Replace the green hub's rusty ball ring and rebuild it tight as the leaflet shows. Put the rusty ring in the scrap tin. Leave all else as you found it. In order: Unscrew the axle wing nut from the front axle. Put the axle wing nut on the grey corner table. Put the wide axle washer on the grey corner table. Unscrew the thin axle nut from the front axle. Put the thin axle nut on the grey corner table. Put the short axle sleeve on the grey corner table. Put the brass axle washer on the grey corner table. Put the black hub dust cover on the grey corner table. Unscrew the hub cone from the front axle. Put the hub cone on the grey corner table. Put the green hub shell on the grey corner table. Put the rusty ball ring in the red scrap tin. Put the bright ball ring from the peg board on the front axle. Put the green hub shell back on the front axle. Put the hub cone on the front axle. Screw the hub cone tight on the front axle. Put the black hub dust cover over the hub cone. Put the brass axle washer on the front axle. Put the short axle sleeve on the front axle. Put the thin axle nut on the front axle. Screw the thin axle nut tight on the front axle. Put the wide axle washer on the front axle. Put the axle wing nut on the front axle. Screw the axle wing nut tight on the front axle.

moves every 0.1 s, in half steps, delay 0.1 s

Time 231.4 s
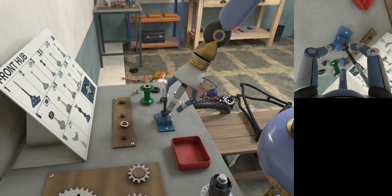C532 R518595393454589493412454488045t500469647i526515646m474515647e600478395

hold
hold
hold
R496514500
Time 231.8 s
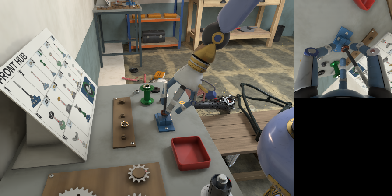C532 R518596393454589493412454488045t500469647i526515646m474515647e598478395

R493526499
R493526499
R496516500
hold
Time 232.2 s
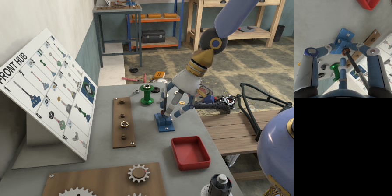C532 R516600392454589493412454488045t500469647i526515646m474515647e594479395

R500502500
hold
Rt500506500i495498500m505497500
Rt500511500i491495500m510494500
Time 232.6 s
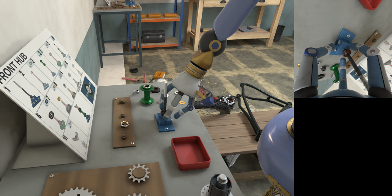C532 R516601392454589493412454488045t500470647i526515646m474515647e593479396

Rt500503499i496498499m504497499
Rt500501500i499500500m501499500
Rt500501500i499500500m501500500
Rt500506499i495497499m506497499
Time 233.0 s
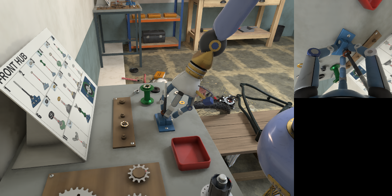C532 R516601392454589493412454488033t500475646i521512646m479512646e593479395

Rt500507498i492495497m509495497
hold
Rt500503499
hold
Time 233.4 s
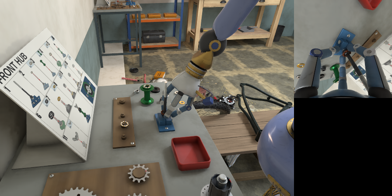C532 R516601392454589493412454488024t500482645i520510646m482509646e593479395

hold
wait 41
R497492499i494498498m506498498
R496482500i493497498
R496462500
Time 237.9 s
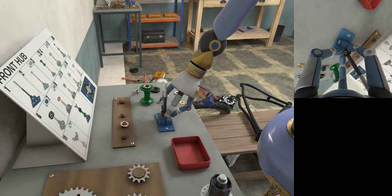C532 R516600392454589493412454488023t500483645i520510646m481509646e593479395

R497446499
R498430501
R498422501
R498416501
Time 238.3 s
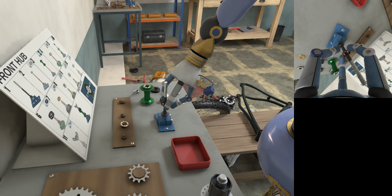C532 R516590392454589494412454487023t500483645i520509646m481508646e601476393

R500416500
R498416501
R498420496
R503436475500500494500
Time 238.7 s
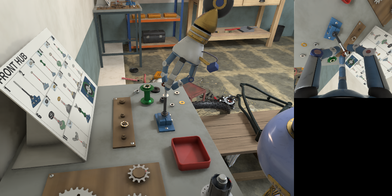C532 R516572392455589494412454488023t500483645i519509646m481508646e612473387

R510454446501500487500
R517480415502500478500
R522502396503500471500
R525514388503498466500
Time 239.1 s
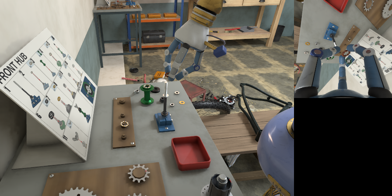C532 R518563382462593495408462487023t500483645i519509646m481508646e614469377

R524524389503498464500
R521544405503500466500
R516564422504500468500e408506324
R508584451503500475500e400528336
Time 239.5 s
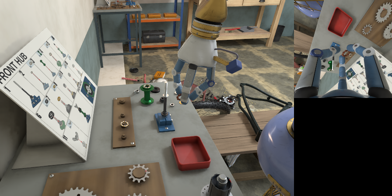C532 R524569361486599499402486486023t500483645i519509646m481508646e603465356

R502600480499500483500e397542387
R501590497499500492500
R501570502
R501544502500500500500
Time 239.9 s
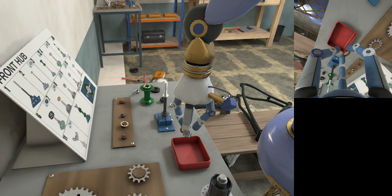C532 R526588354500600500401500486023t500483645i519509646m481508646e583472330

R501526502
R500512500
hold
hold
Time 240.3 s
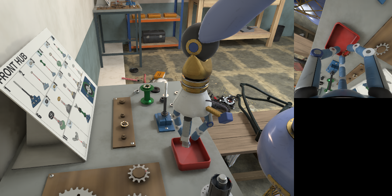C532 R526594354500600500401500486023t500483645i519509646m481508646e578475328

hold
hold
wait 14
R502520499500502500500
R503538497
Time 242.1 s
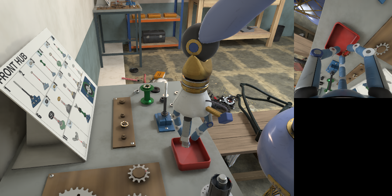C532 R526595354500600500401500486023t500483645i519509646m481508646e578475328

R503544497500502500500
R502536499
R501526502
R500518500
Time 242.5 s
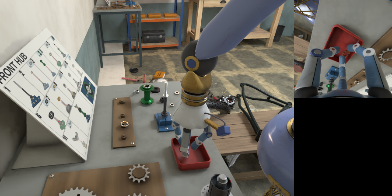C532 R526603354500600500401500487023t500483645i519509646m481508646e572478327

R500508500t500498500i496500498m504501498
Rt500493502i500503500m499503500
Rt500491502i503504501m496505501
Rt500492502i503504501m496505501
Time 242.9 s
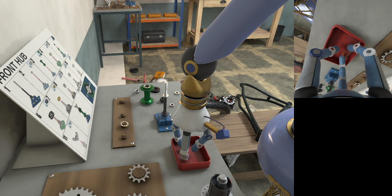C532 R526605354500600500401500487028t500479646i520510646m480509646e571479327

Ri503503501m497504501
Ri502501500m498502500
Ri501500500
hold
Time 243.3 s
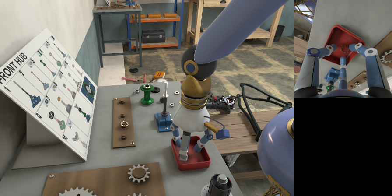C532 R526605354500600500401500487038t500473647i523513647m477514647e571479327

hold
R500482500m500499500
R500462500
R502442499
R501430497500496500500t500498500i502501500m498501500e553472508
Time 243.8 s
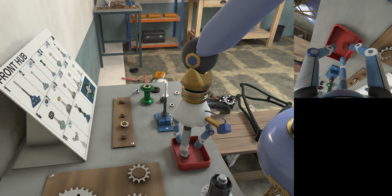C532 R526600354500600500401500487038t500473647i523513647m476513647e574477328

R499408498500470500500t500497500i503502500m498502500e570464528
R497388499499438498500m498502500
R489382509499416498500
R473388518501404497500
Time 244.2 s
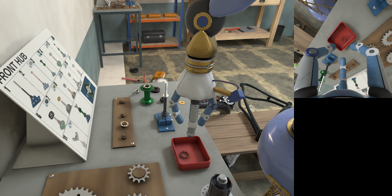C532 R526579354499600499409499460043t500471647i526515647m475515647e588470335

R451412533502400499500
R429438544502398499500
R417468551502398499500
R412488555502396499500e408534481
